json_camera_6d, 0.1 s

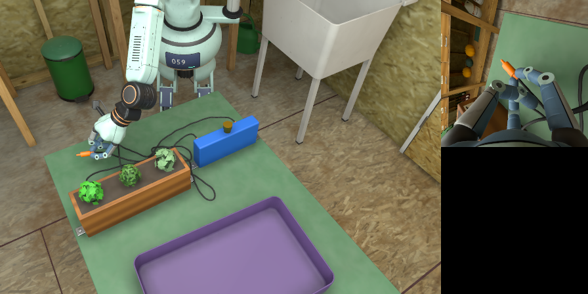R -392 14 1091, -67 62 42, 67 25 70, 17, tips 0 29 102, 10 4 145, -10 4 145. Base. Camera 1723, 4 -64 -77
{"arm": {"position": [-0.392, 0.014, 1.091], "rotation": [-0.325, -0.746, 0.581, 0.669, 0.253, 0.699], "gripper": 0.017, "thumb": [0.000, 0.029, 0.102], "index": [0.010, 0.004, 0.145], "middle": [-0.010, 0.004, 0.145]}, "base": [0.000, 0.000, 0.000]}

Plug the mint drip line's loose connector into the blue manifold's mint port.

{"arm": {"position": [-0.363, -0.030, 1.098], "rotation": [-0.481, -0.722, 0.497, 0.592, 0.151, 0.792], "gripper": 0.002, "thumb": [0.000, 0.029, 0.101], "index": [0.002, 0.003, 0.142], "middle": [-0.002, 0.003, 0.142]}, "base": [0.000, 0.000, 0.000]}
